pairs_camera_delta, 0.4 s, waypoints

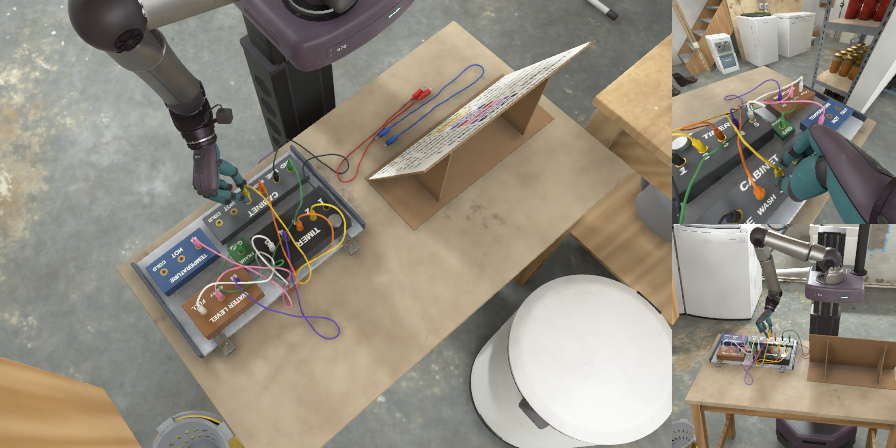R -192 -56 1223, 60 41 69, -34 91 -24, 1, tips 9 31 125, 18 50 125, 7 45 63, -11 43 56, -22 41 51. Base. Camera 1149, -5 -38 -92

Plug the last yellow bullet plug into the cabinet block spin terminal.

position x=+0 y=+4 z=+0 rotation rx=+0.0 ry=-0.1 rz=+0.0 grip=-1 thumb thumb_x=+7 thumb_y=+22 thumb_z=-6 index index_x=+1 index_y=-9 index_z=-3 middle middle_x=+0 middle_y=+0 middle_z=+0 ring ring_x=+0 ring_y=+0 ring_z=+0 little little_x=+1 little_y=+0 little_z=+1 | base forward=+0 left=+0 turn_left=+0.0
